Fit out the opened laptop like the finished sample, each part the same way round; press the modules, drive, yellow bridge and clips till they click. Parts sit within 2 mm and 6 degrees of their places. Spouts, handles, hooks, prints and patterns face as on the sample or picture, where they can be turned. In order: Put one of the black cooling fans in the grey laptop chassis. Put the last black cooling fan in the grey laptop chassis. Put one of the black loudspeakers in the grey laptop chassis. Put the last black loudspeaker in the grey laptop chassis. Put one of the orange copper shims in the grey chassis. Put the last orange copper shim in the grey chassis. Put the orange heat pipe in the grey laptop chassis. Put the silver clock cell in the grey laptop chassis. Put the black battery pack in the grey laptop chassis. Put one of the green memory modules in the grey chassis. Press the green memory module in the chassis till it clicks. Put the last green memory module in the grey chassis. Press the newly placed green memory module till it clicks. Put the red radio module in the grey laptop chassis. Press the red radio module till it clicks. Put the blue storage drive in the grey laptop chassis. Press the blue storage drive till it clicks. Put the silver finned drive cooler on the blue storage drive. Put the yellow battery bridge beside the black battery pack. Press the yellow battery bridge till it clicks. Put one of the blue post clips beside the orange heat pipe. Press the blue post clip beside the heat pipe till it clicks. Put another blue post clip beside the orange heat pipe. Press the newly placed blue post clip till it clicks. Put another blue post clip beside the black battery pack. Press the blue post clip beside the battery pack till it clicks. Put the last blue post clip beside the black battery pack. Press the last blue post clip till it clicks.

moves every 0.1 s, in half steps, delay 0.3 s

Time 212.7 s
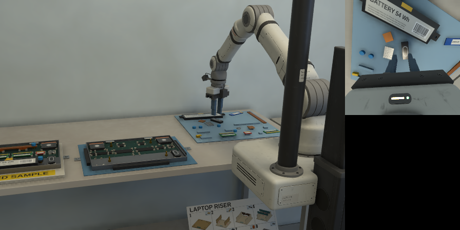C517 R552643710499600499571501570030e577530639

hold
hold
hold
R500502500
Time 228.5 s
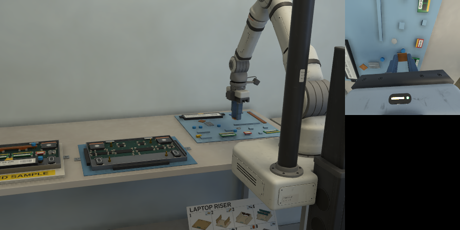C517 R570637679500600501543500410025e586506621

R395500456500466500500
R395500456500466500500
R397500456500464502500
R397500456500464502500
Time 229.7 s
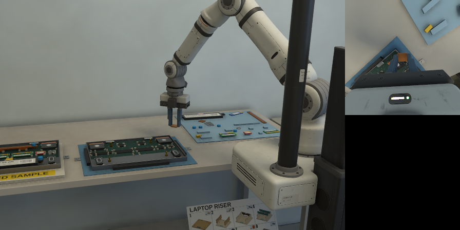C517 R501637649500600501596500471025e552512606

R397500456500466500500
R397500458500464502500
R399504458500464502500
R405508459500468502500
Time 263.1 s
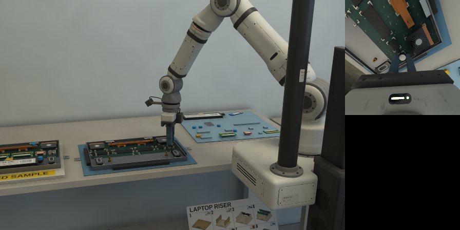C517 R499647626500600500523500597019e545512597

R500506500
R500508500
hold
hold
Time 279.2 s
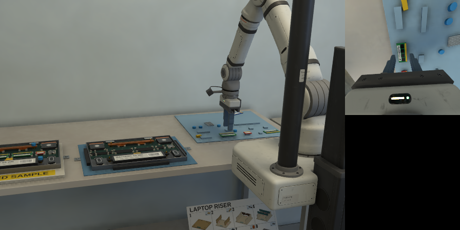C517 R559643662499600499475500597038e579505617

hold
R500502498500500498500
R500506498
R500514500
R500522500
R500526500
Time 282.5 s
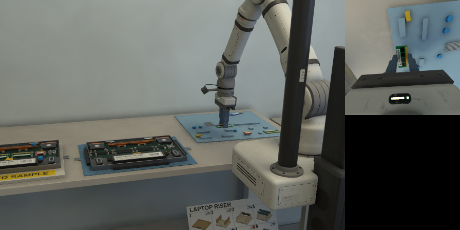C517 R552639659500600500475500597029e576502612

R403500450498498502500
R403500450
R405500451500498500500
R403500452
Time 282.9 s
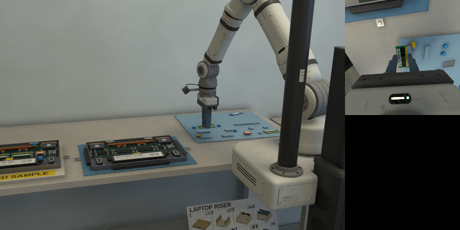C517 R533637649501600500475500597029e566503606

R403500450
R403500450500498502500
R405498449
R405500451
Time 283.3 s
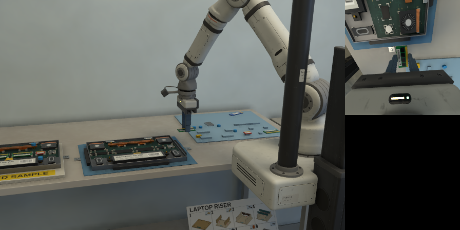C517 R512637638501600500473501596029e556505600

R407504453
R413512455
R430524464498498502500
R450534475
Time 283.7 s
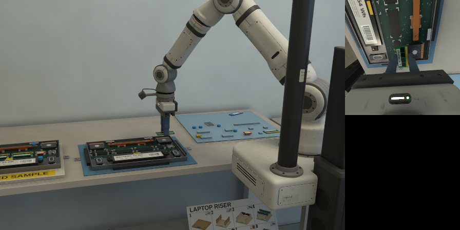C517 R492637628501600500472500596029e545510594

R471538488
R488536495
R498524498
R502512500
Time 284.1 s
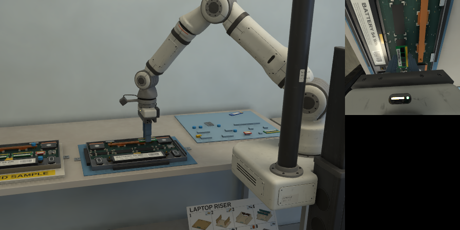C517 R477642620500600499472501596029e536517591

R502504500
hold
hold
hold
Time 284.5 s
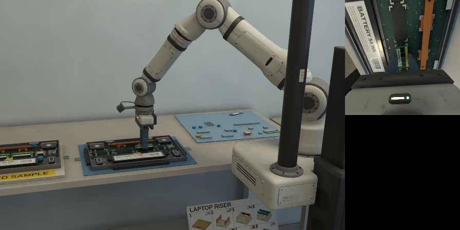C517 R475648619500600499472501596029e533521592

hold
R500500500
R500502500
R500504500
R502504500
R502504500
R500506500
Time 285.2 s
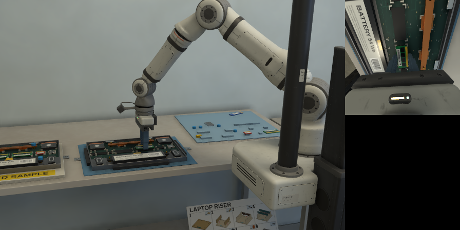C517 R475648619500600499472501596029e533521592

hold
hold
hold
hold
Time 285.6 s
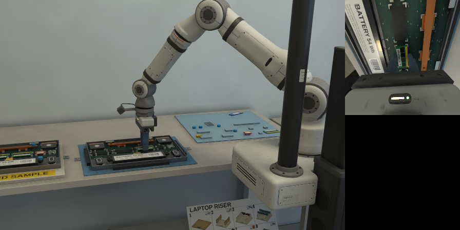C517 R475649619500600499472501596029e533522592

hold
R500500500500500500510
R500500500500500500505
hold
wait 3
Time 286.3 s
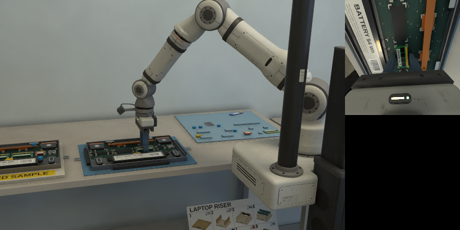C517 R475650619500600499472501596035e532522592

R502496500
R502490500
R500488500500500500484
hold
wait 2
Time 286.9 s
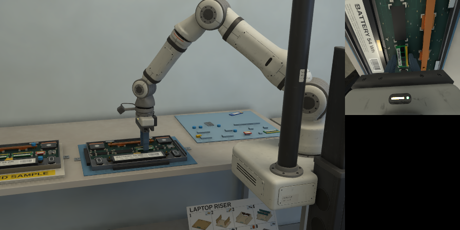C517 R475649619500600499472501596034e533521592

hold
hold
R500502500
hold
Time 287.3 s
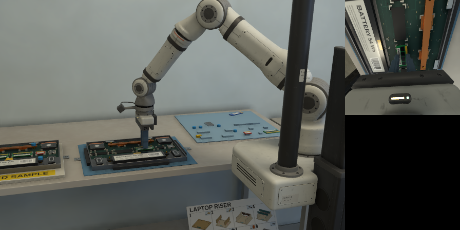C517 R475648619500600499472501596018e533521592

R500508500
R500516500
R500520500
R500530500
R500536500
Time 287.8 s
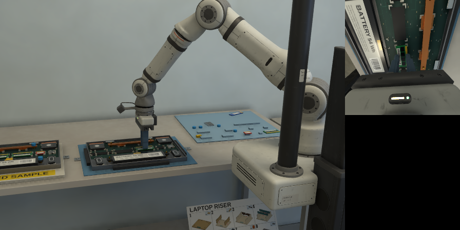C517 R475649619500600499472501596018e533522592

R500538500
hold
R500538500
hold
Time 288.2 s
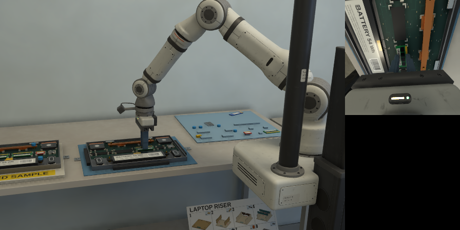C517 R475649619499600500472500596018e532522592

hold
R500532500
R500522500
R502498500
R504474502500502500520
R516450507500510500500
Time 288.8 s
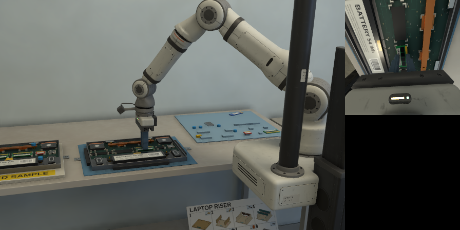C517 R475649619500600500472500596018e532522592

R531440512500520500500
R553458523500536500500
R576482534500550500500
R593494541500560500500
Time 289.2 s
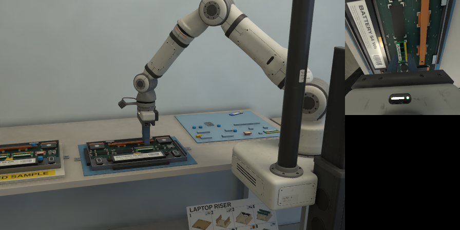C517 R477644620500600499474501597025e535518591

R599498542500566500500
R601500542500568500500
R601500544500568498500
R601500544500566498500
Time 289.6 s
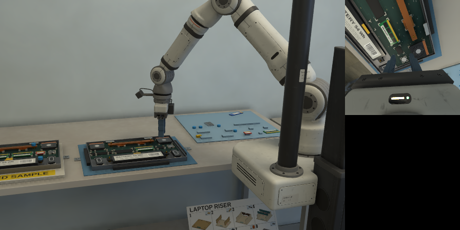C517 R494638627500600499514501599038e545510594

R601500544500566498500
R603500544500566498500
R601500544500568498500
R601500544500568500500
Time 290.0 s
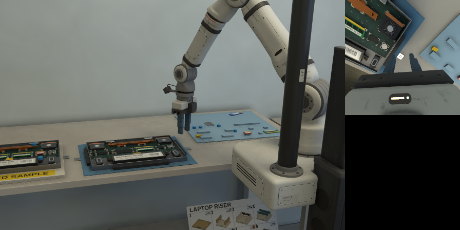C517 R515638637500600499560501580038e556505599

R601502544500566500500
R603500544500566498500
R601500544500566498500
R601500544502566498500
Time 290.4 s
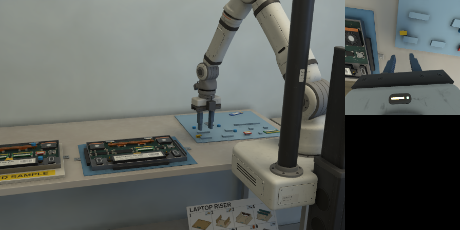C517 R537638646499600499591501541038e567502605

R601500544502566498500
R601500544500568498500
R601500544500568498500
R601500544500566498500
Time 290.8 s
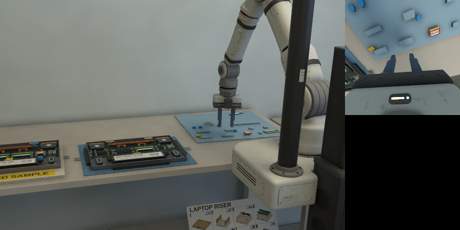C517 R558638656500600499600500493038e578500610

R601500544500566498500
R601500544502566498500
R601502544502566498500
R595508543500564500500
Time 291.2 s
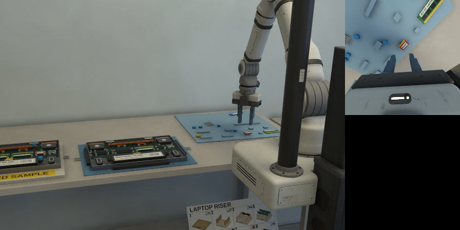C517 R580638665500600499584499446038e590501615

R586518539500558500500
R568526530500544498500
R545526519502528498500
R521520509502514498500
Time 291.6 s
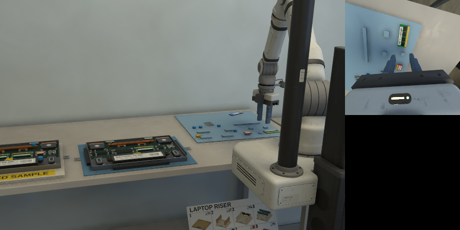C517 R600639674500600499550499413038e601503621

R508512504
R500504500500502500500
hold
hold
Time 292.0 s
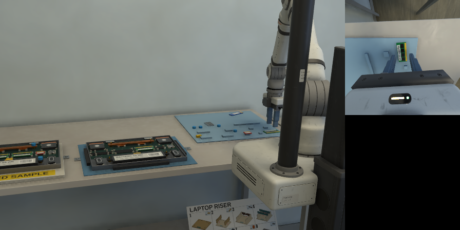C517 R609644678500600499533499406038e607508626

R500500500
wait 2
R500502500
R500506500500498500500
R500516500
R502524502
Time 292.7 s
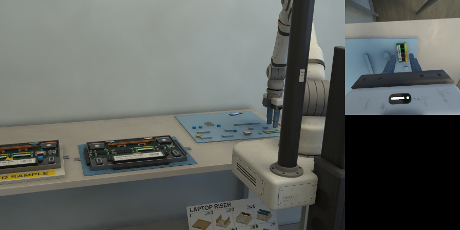C517 R609645678500600499532499405038e607508626

R502530502502500500500
R500528500
R500520498
R500510500
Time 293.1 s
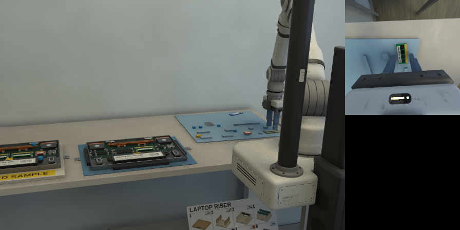C517 R609648678500600499533499406038e607510628

hold
R500502500500500500485
hold
hold
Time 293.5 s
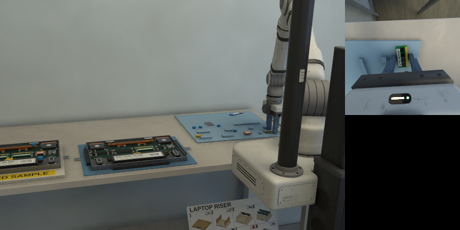C517 R609652678500600500533500406038e607513631

hold
hold
hold
R500502502500500500493
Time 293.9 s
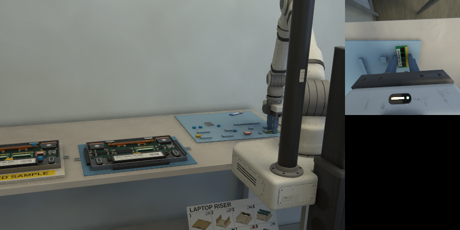C517 R609652678500600500533500406029e607513631

R500502502500500500504
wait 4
R500496500
R498484500
R492460496500494500500
R479442491500488500500
R455438479500474500500
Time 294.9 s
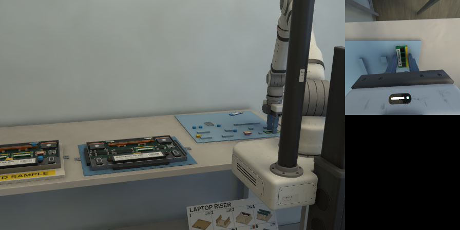C517 R609652678500600500533500406029e607512631

R432446470500460500500
R410466461500448500500
R399486458498442500500
R393498456498440500500
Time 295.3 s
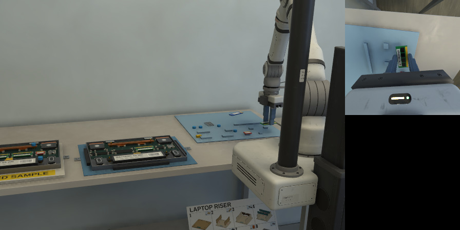C517 R604642676500600500542500409029e605505623

R393500454500438502500
R393500454500438502500
R393500454498438502500
R393500456498438502500
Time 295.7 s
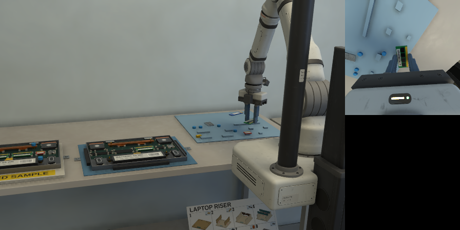C517 R581637667501600500579499438029e594501616

R393500456500438502500
R393500456500438502500
R391500456500438500500
R391500454500440500500
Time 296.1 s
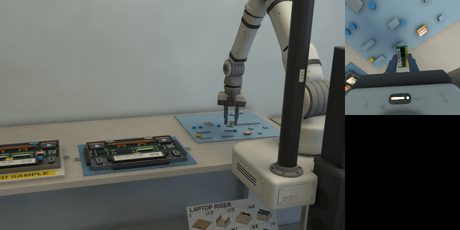C517 R561637658500600500597500474029e582500611

R393500454500440502500
R395498454498438502500
R395498456498438500500
R393500456500438500500
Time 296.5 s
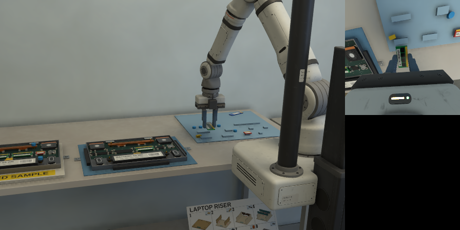C517 R535637647500600500597499525029e569501606

R393500456500438502500
R393500454500440502500
R393500454500440502500
R393500454500438500500
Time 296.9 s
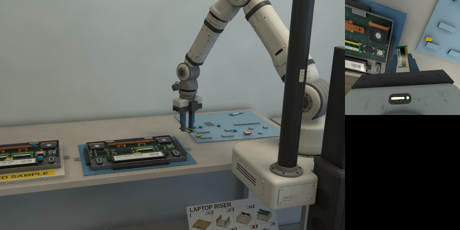C517 R516637639501600500579500561029e558504600

R393498456500438500500
R393500456500438502500
R393500456500440502500
R395504456500440502500
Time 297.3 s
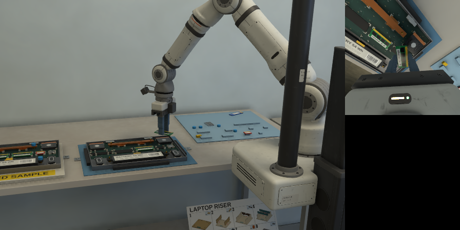C517 R490637628500600500539500592029e546509595

R401508458500442500500
R418522465500452500500
R436534474500464502500
R463542486500478502500
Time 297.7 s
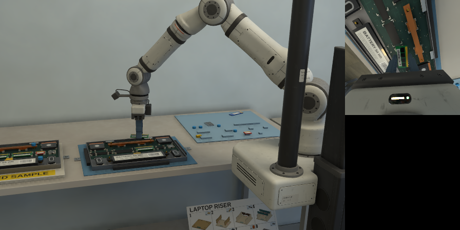C517 R468638618500600500495500600029e535518590

R484540493
R496528498
R500514500498500500500
hold
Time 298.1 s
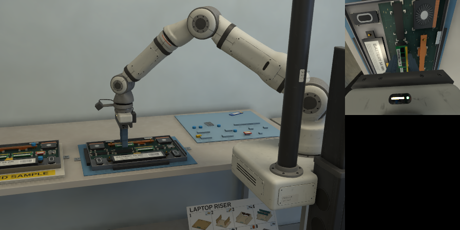C517 R456645614500600500472500596029e526528587

R500502502500500500500
R500500500
hold
hold
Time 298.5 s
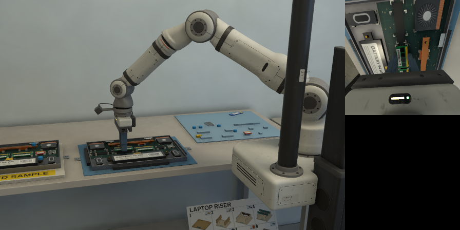C517 R456648613500600499472501596029e524531588

hold
R500502500
hold
R500502500
R500502500
R500506500
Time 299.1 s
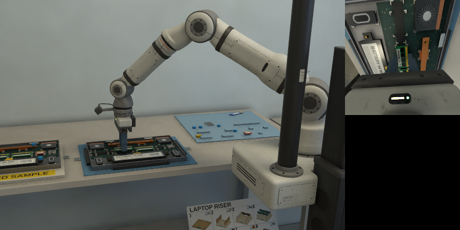C517 R456648613500600500472500596029e524531588

R500508500
hold
hold
hold
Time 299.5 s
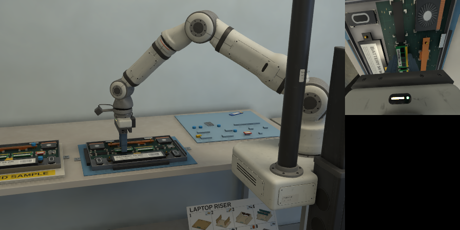C517 R456649613500600500472500596029e524532588

hold
hold
R500500500500500500510
R500500500500500500505
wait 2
R500496498
R500490498
